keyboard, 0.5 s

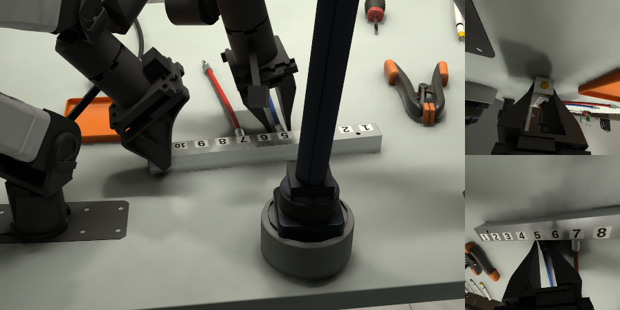R 57 558 853, 25 97 5, -95 25 -16, 20. L -95 561 799, 62 78 10, -16 0 99, 30. Camera 578, 0 58 82, 100 1 0

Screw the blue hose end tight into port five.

R> d4 r2 w4 k8 j50 x2 L> x10
